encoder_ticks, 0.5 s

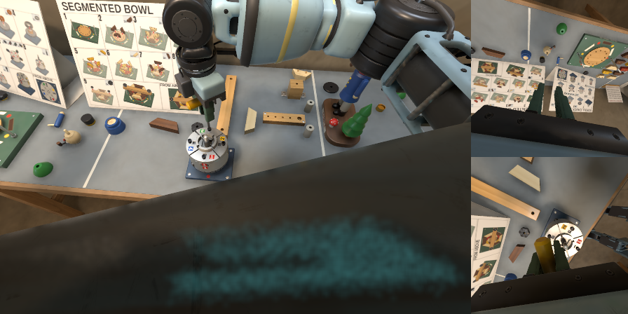R joints 100 19 -85 96 88 -95 -31, 448 -38 175, 0 0 -100, -95 -31 0, 18. L joints 147 77 -118 122 82 -72 25, 467 380 315, 58 -1 -82, 30 94 19, 21. Torso joints 494. Base. Head -15 60. Camera 110 -17 541, 48 -13 -87, -26 -97 0
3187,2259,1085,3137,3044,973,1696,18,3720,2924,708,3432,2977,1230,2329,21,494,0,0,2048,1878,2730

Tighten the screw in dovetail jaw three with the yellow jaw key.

3182,2255,1091,3135,3039,964,2413,0,3720,2925,708,3433,2977,1230,2329,21,494,0,0,2048,1878,2730
